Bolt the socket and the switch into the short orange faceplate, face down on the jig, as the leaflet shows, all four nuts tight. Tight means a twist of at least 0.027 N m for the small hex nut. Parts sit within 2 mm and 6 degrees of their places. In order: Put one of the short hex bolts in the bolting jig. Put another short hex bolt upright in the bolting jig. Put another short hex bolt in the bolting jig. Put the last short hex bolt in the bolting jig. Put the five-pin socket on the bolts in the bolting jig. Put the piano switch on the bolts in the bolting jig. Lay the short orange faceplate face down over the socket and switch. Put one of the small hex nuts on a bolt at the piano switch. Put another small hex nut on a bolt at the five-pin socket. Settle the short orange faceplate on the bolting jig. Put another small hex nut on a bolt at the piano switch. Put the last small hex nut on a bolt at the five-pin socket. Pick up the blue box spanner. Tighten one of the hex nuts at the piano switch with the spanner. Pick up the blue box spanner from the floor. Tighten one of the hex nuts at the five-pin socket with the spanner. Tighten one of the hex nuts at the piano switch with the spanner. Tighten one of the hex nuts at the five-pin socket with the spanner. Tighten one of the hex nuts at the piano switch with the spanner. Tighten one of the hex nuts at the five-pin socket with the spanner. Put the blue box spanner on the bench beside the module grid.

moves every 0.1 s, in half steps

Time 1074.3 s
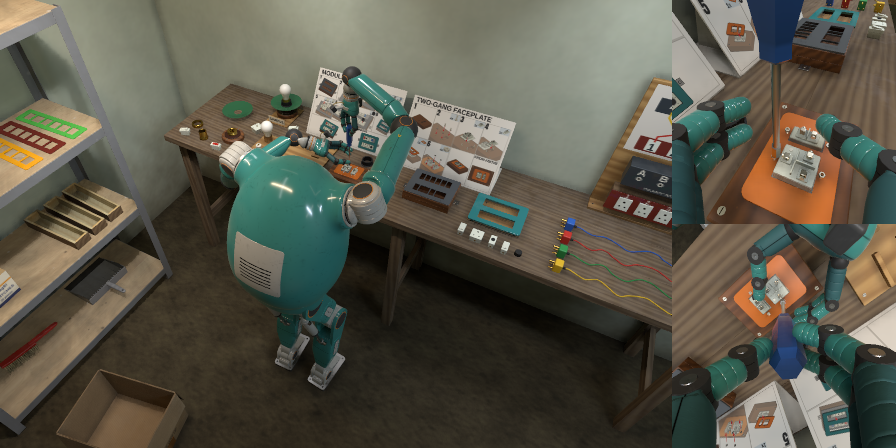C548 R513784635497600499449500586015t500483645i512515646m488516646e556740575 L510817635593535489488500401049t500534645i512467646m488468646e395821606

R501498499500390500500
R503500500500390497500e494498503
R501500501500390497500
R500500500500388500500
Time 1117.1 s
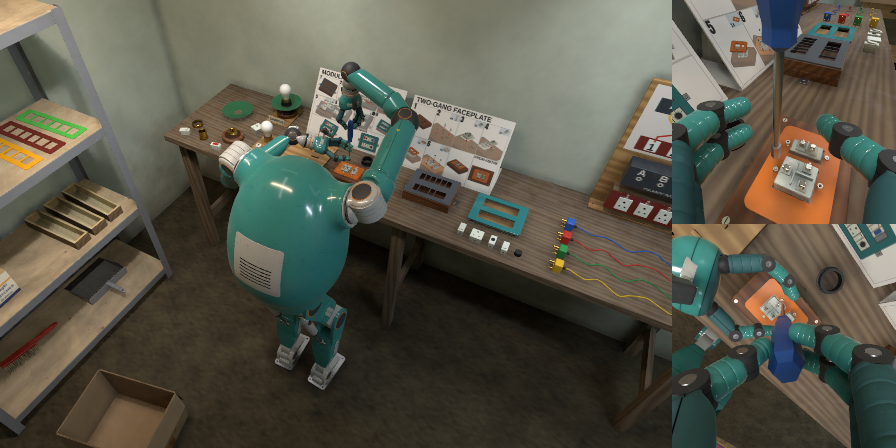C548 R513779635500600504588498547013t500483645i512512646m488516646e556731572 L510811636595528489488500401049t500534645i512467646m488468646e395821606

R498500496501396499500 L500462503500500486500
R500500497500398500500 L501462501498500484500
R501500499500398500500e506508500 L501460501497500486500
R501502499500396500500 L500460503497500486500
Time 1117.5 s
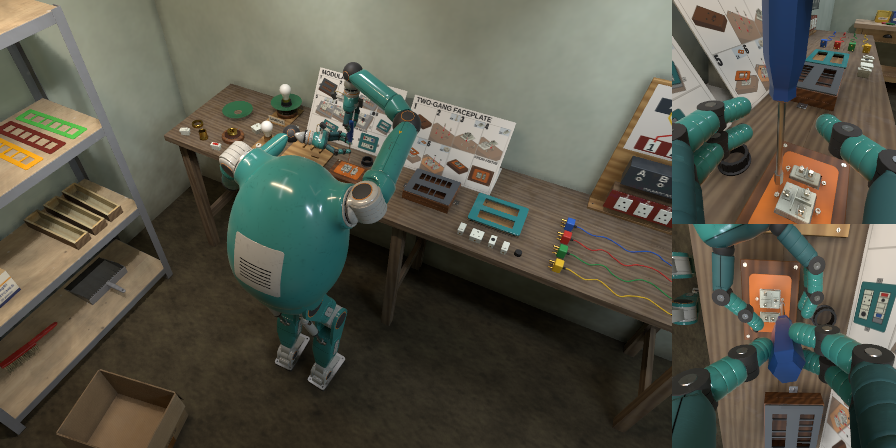C548 R513779635496600503530498595013t500483645i512512646m488516646e557733572 L511803636598517489488500401049t500534645i512467646m488468646e396822605

R503500497501396499500 L500460503498500484500
R503500497500398500500 L500462503498500484500
R503500500500398500500e497506503 L501462501500500486500
R503500503500396500500 L501464501498500487500
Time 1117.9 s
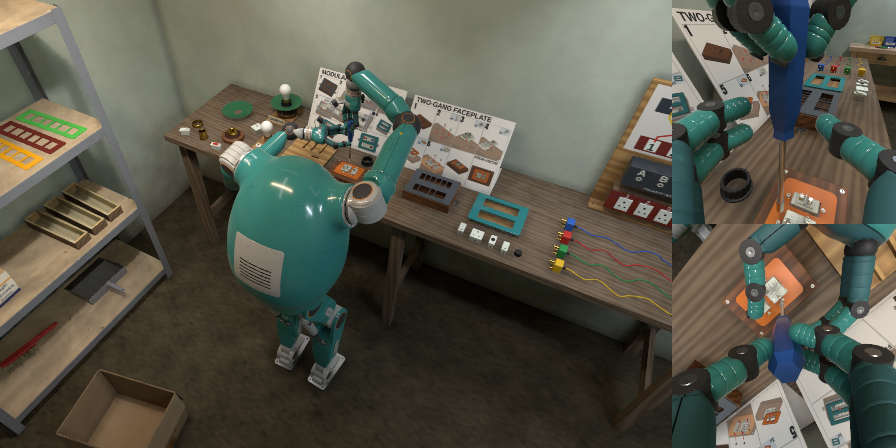C548 R514779634494600500455497589013t500483645i512512646m488516646e557736573 L511794637599506488488500401049t500534645i512467646m488468646e398823605

R501498501500396500500 L500468503498500487500
R501500501500396500500 L500476503498500490500
R503500503500404500500e487500505 L501484501500500494500
R501500501500440500500 L500494500500500497500
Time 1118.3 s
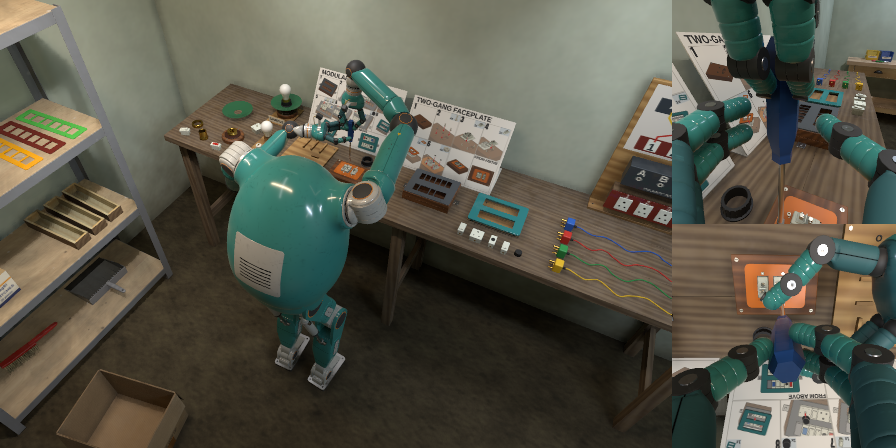C548 R514779635495600496407496537013t500483645i512512646m488516646e555737574 L511789637599500488488501401049t500534645i512467646m488468646e400823605

hold
R500502500
R500500500501500499500
hold
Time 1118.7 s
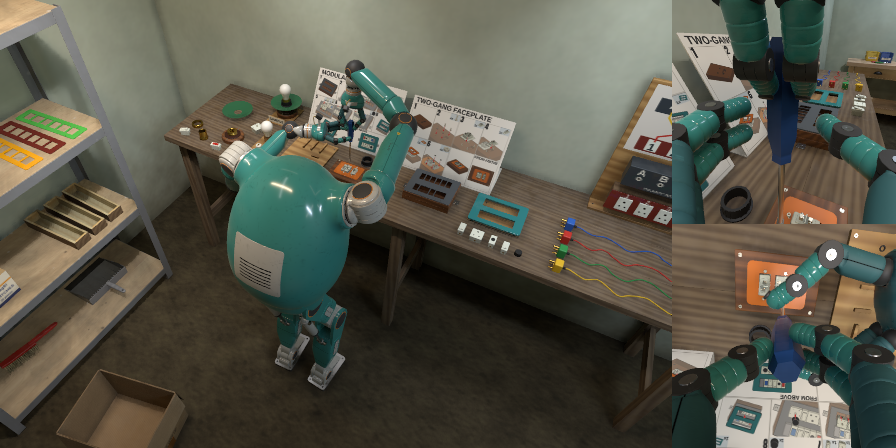C548 R514779635495600497406497534013t500483645i512512646m488516646e555737574 L511789637599500488488500401049t500534645i512467646m488468646e400824604

hold
Lt500496500i500504500m500503500
Lt500495500m500504500
Li500505500
Lt500495500i500505500m500504500
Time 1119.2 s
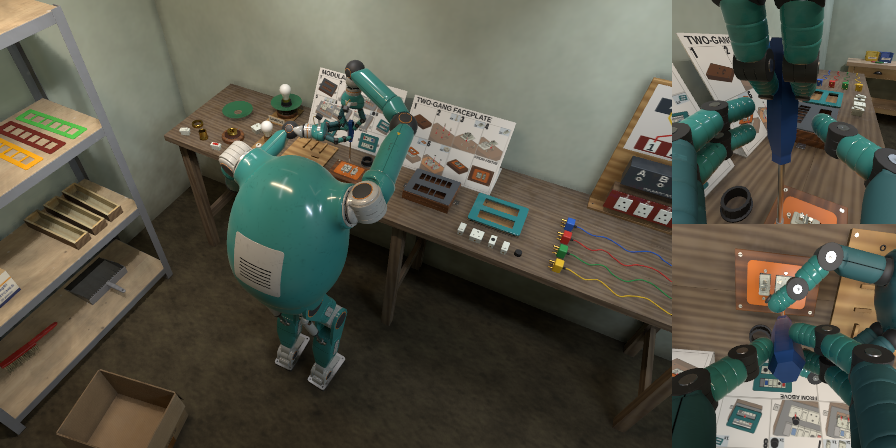C548 R514779635495600497406497534013t500483645i512512646m488516646e555737574 L511789637599500488488500401043t500530645i512470646m488470646e400824604

Lt500495500i500505500m500504500
Lt500495500i500504500
Lt500495500i500504500m500504500
Lt500495500i500504500m500504500
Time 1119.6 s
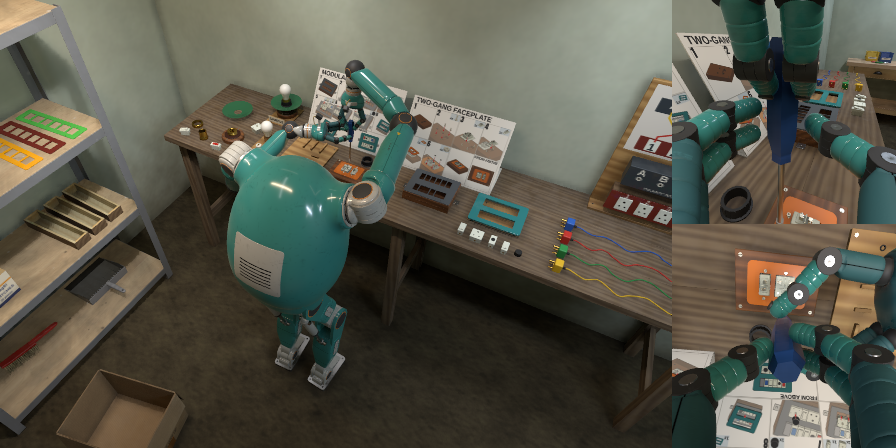C548 R514779635495600497406497534013t500483645i512512646m488516646e555737574 L511789637599500488488500401033t500525645i512475646m488474646e400824604

Lt500495500i500504500
Lt500495500i500504500m500504500
Lt500495500i500504500
Lt500495500i500504500m500503500
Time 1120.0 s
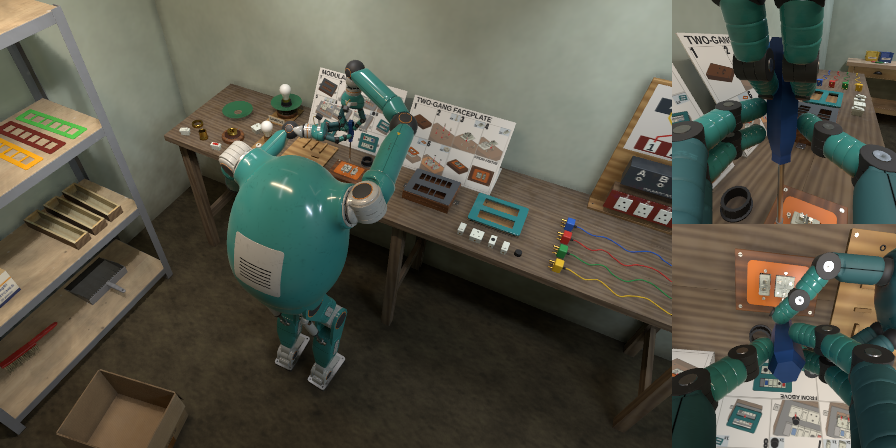C548 R514779635495600497406497534013t500483645i512512646m488516646e555737574 L511789637599500488488500401022t500518645i512480646m488479646e400824604

Lt500501500i500499500m500504501
Lt500501500i500499500
Lt500498499i500501499m500499500
Lt500489496i500507498m500504498
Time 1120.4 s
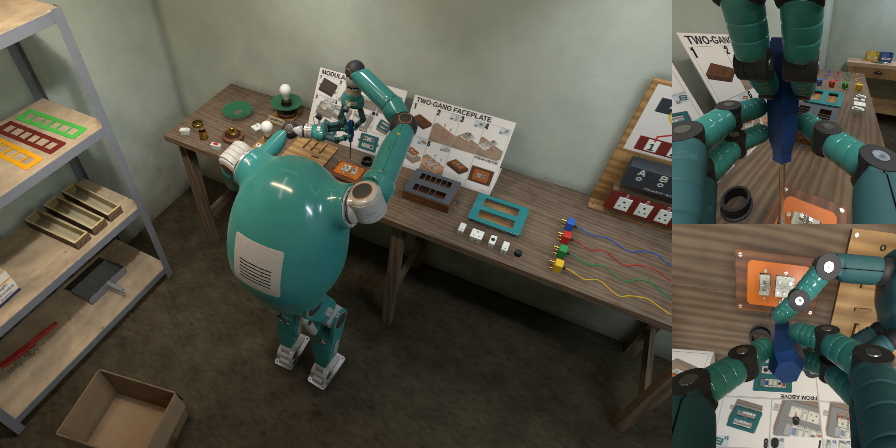C548 R514779635495600497406497534013t500483645i512512646m488516646e555737574 L511789637599500488488500401021t500519646i512480646m488481647e400824604

Lt500481493i500513496m500510496
Lt500478490i500517494m500516494
Li500517494
Rt500508498i500497499m500490497
Rt500503499i500499500m500496499
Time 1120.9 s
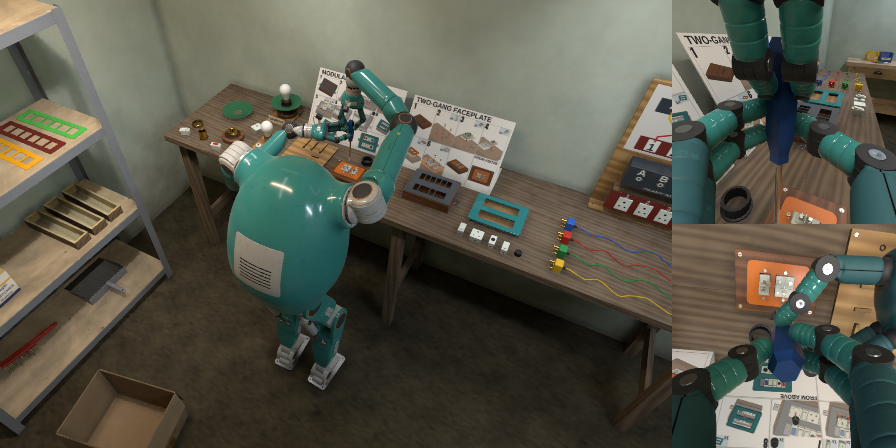C548 R514779635495600497406497534014t500483645i512512646m488516646e555737574 L511789637599500488488500401017t500515645i512481646m488481646e400824604

Rt500499500i500501500m500501500 L500498500
Rt500498500i500502500m500502500
Rt500497500i500504500m500503500
Rt500496500i500505500m500504500
Rt500492500i500511500m500509500 L500500500
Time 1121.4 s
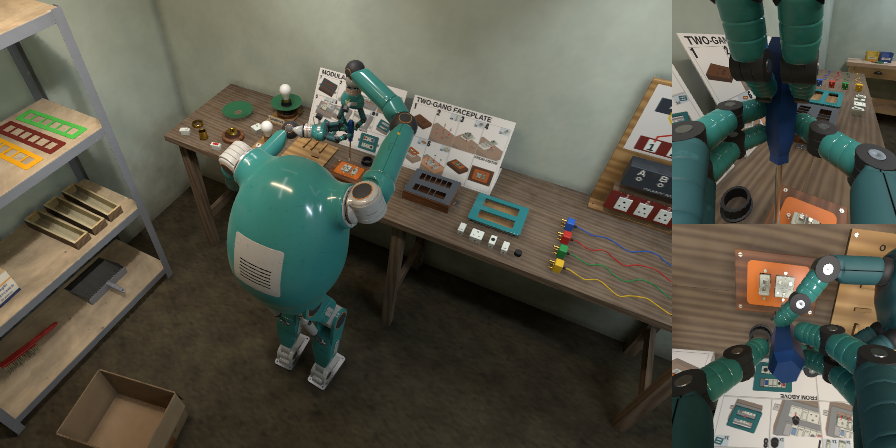C548 R514779635495600497406497534022t500479645i512516646m488520646e555737574 L511789637599500488488500401017t500515645i512481646m488481646e400823604

Rt500494500i500510500m500506500
hold
Rt500498500
R500500500500498500500m500501500
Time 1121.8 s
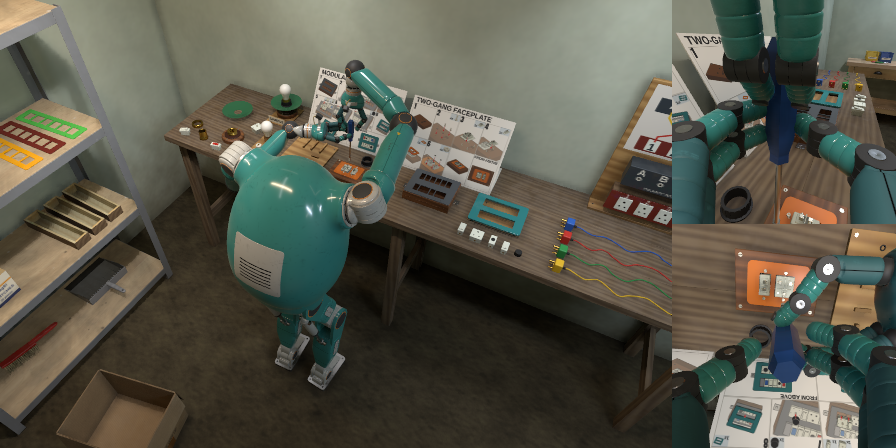C548 R514779635495600497406497534034t500474645i512525646m488525646e555737574 L511789637599500488488500401017t500515645i512481646m488481646e400823604

R501500501501492499500
R501498501503484497500
R500498503503480497500
R500498503503480497500
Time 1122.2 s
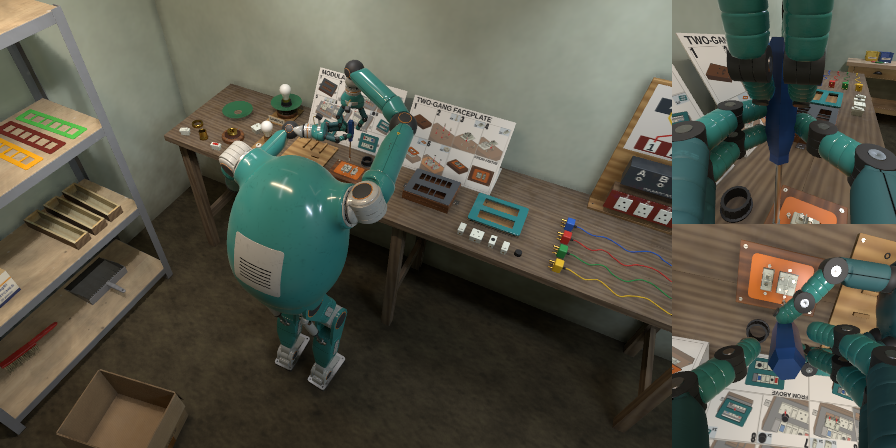C548 R514779635497600498403498522036t500473645i512525646m488526646e555736574 L511789637599500488488500401017t500515645i512481646m488481646e400824604

R501500501504480496500
R501500501504480496500
R501500501
R500500500500496500500
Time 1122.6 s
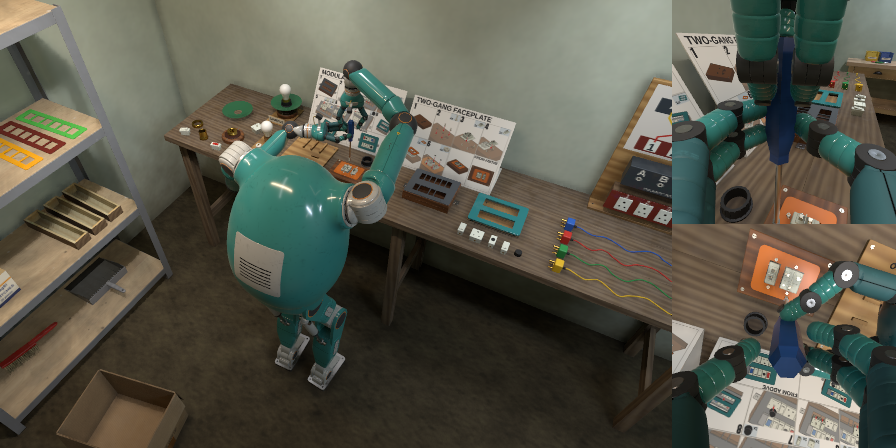C548 R515779636499600500401499512036t500473645i512525646m488526646e555736574 L511789637599500488488500401017t500515645i512481646m488481646e400824604

hold
Lt500481491m500516494
Rt500504500i500497500m500497500
Rt500505500i500496500m500496500
hold
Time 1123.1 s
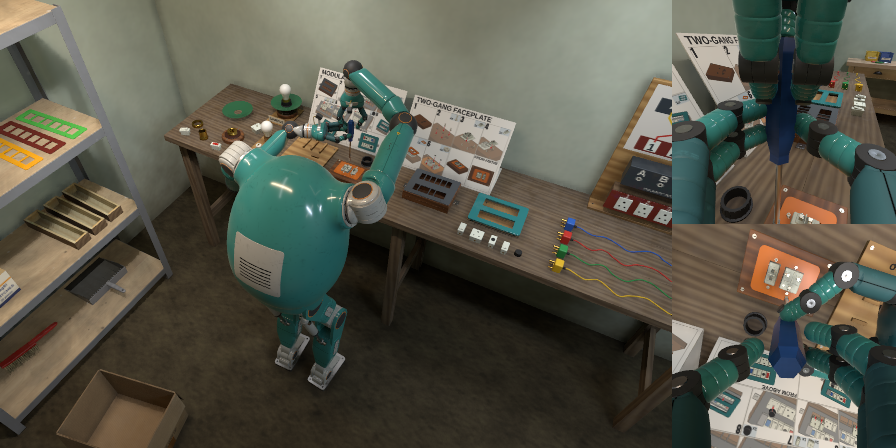C548 R515779635499600500401499511030t500477645i512523646m488523646e555736574 L511789637599500488488500401017t500515645i512481646m488481646e400824604

Rt500505500i500496500m500496500
Rt500505500i500496500m500496500
Ri500496500m500496500
Rt500505500i500496500m500496500
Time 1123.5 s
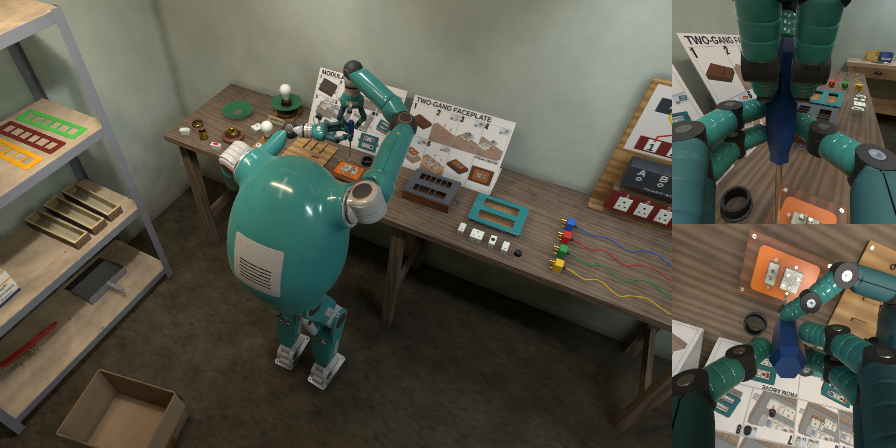C548 R515779635499600500401499511020t500481645i512518646m488519646e555736574 L511789637599500488488500401017t500515645i512481646m488481646e400824604

Rt500505500i500496500m500496500
Rt500499500i500496500m500496500
Rt500501499i500500501m500501500
Rt500506498i500497499m500497499
Rt500512496i500494498m500494498
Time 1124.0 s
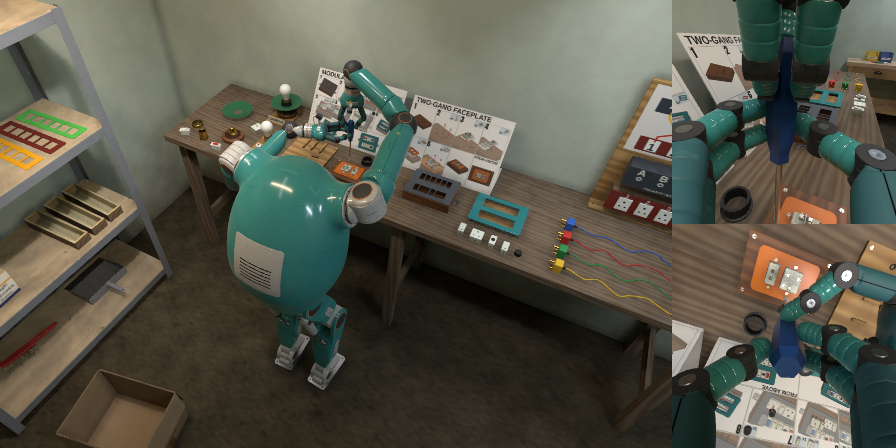C548 R515779635499600500401499511018t500482645i512517647m488518646e555736574 L511789637599500488488500401017t500515645i512481646m488481646e400824604

Rt500514495i500491496m500491497
Ri500490496
R500500500t500513495m500491497
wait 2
Lt500490496i500509497m500508497
Lt500501500i500501500m500501500
Lt500502500i500499500m500499500
Lt500502500i500497500m500497500
